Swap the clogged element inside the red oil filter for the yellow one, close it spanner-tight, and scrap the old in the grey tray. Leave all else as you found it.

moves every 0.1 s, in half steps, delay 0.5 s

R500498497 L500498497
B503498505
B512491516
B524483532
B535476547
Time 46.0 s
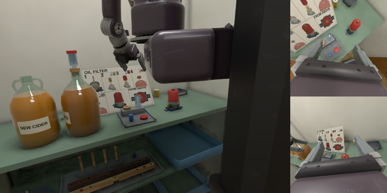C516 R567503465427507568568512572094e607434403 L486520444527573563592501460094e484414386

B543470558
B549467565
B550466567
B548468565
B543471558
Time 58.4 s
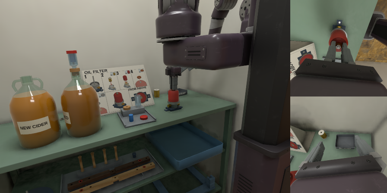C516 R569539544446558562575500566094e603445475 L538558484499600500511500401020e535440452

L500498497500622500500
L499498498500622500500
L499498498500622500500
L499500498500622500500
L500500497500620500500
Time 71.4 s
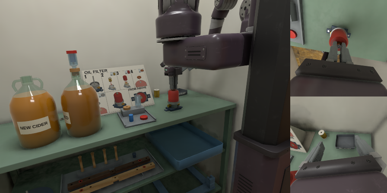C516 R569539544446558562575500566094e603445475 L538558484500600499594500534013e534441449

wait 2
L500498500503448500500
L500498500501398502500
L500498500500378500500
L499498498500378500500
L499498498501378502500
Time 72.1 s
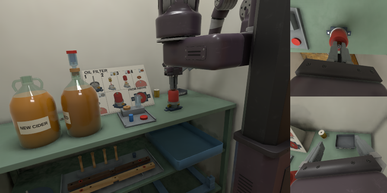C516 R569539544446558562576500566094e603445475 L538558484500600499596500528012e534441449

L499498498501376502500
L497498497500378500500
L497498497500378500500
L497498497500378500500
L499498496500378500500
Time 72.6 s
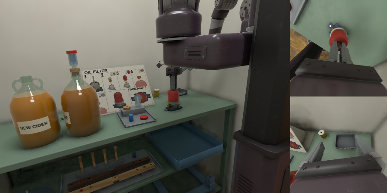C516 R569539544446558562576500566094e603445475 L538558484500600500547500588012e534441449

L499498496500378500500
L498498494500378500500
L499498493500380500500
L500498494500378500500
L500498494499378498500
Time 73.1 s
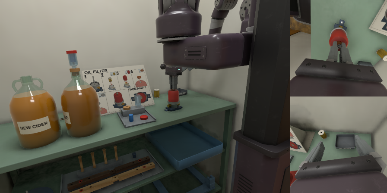C516 R569539544446558562576500566094e603445475 L538558485500600500440500580012e534441448

L502498493499380498500
L502498493500378500500
L502498493500378500500
L503498495499380498500
L503498495499378498500
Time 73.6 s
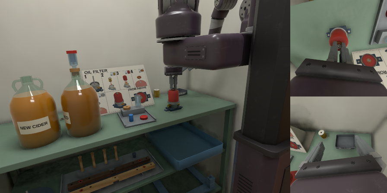C516 R569539544446558562575500566094e603445475 L538558485500600501405500470012e534441448

L503498495500378500500
L503498497500378500500
L503498497502380499500
L503498497502386499510
L503498497500422500508
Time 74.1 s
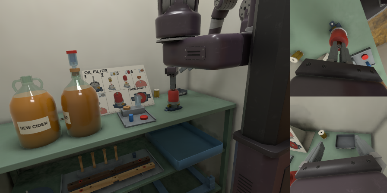C516 R569539544446558562575500566094e603445475 L538558484500600500485500401012e534441448

hold
L500498500502536499500
L499498498502592499500
L497498497500618500500
L500500497500622500500
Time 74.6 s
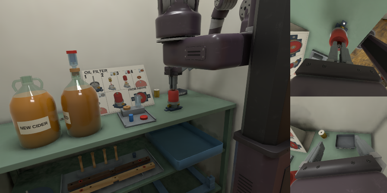C516 R569539544446558562576500566094e604445475 L538558484500600500575500433017e534441448

L500500497500622500500
L500498497500622500500
L499498498500622500500
L499498498500622500500
L497498497499620498500
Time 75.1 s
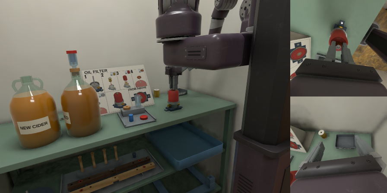C516 R569539544446558562576500566094e603445475 L538558484500600500543500410020e534441448

L499498496499622498500
L500498497500622500500
L500498497500622500500
L499498498500622500500
L499498498500620500500
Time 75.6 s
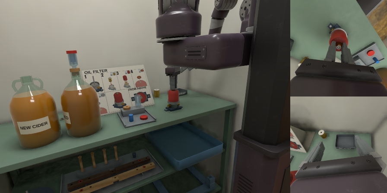C516 R569539544446558562576500566094e603445475 L538558484499600500437500422020e534441448

L499498498500620500500
L500498497500622500500
L500498497500622500500
L499498496500622500500
L497498497500622500500
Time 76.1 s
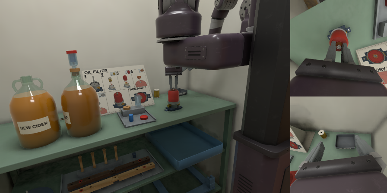C516 R569539544446558562576500566094e603445475 L538558484500600500406500533020e534441448

L499498498502622499500
L499498498502620499500
L500498497500620500500
L500498497500622500500
L499498498500616500489
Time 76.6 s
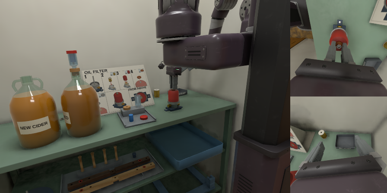C516 R569539544446558562576500566094e603445475 L538558484500600500478500598020e534441448

L499498498500578500500
hold
L499500496500468500500
L499500496500416500500
L500498497500390500500
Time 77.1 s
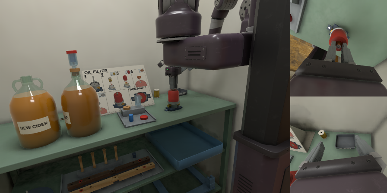C516 R569539544446558562576500566094e603445475 L538558484500600500578500562020e534441448

L500498497500384500500
L500498497500384500496
L500498497500386500500
L500498497500386500500
L500498497500386500500
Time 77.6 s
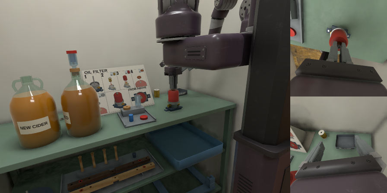C516 R569539544446558562575500566094e603445475 L538558484500600500582500558013e534441448

L500498497500386500500
L500498497500386500500
L500498497500386500500
L500498497500386500500
L500498497500386500500
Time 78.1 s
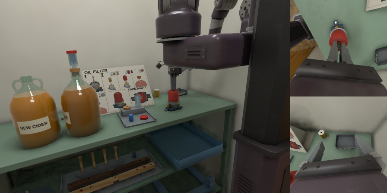C516 R569539544446558562576500566094e604445475 L538557484500600500490500599012e534441448

L500498497500386500500
L502498496500386500500
L502498496500386500500
L502498496502386499500
L502498496502386499500
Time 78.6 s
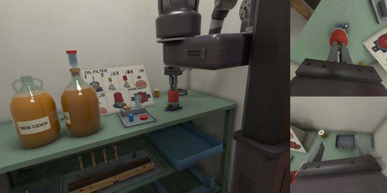C516 R569539544446558562576500566094e604445475 L538557484500600500408500540012e534441448

L502498496500388500500
L502498496500388500500
L502498496500386500500
L502498496502384499500
L502498496502386499500
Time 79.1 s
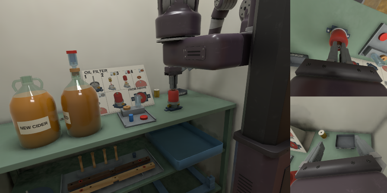C516 R569539544446558562575500566094e603445475 L538557484499600500420500440012e534441448

L500498497500386500500
L500500497500386500500
L500498497500394500500
L500496497500434500500
L500494497500476500500
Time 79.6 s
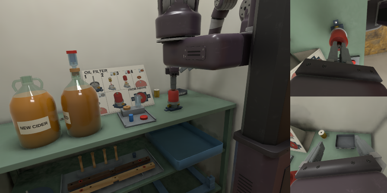C516 R569539544446558562576500566094e604445475 L538557484500600500523500403012e534441448

L500494497
hold
hold
R492504478497492497500 L499482496
R483510456496482493500 L496464495502498499500
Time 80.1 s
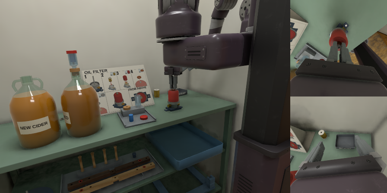C516 R569539544446558562576500566094e604445475 L538557484500600499587500450012e534441448

R473516433494472490500 L483458493504494499500
R465520414492464488500 L468466488507490499500
R460522405494456490500 L446476481511486501500
R457524402495454491500 L426484477516480500500
R457526399495452494500 L414488472520476498500
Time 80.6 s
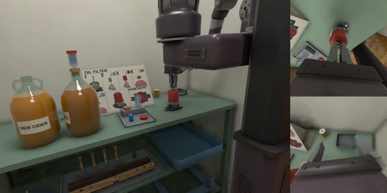C516 R568540541445559559573500568094e603444475 L538554484500600500587500450012e534439447

R459526398495452497500 L407488470520474498500
R460524397496450501500 L406486468520474498500
R460522397497452505500 L403486468521472497500
R463520403498454507500 L402488467523474496500
R468518411499458508500e487532488 L405490464522474494500e476520433
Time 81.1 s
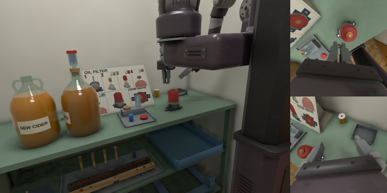C516 R559546518434567534544498590094e601443473 L525548480501599510593503463012e526430442

R475512432499468508500 L411490469519476494500
R483508454499480508500 L415488473519478494500
R492504475500488506500 L435490480516482494500
R498500491 L460494485510488496500
L481496493
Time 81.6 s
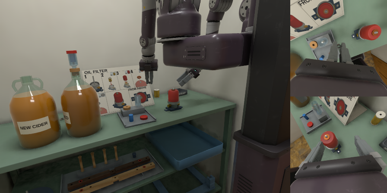C516 R548553493425566502503500600094e597447474 L500544473500595530599504486012e512429424

hold
hold
hold
hold
hold
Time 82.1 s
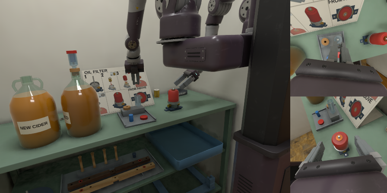C516 R545554485423563492489500599094e595451472 L483542467499591542600500503012e505433409

L503498497
R502500499
hold
R502498499 L502498499
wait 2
R490516498
R479536497
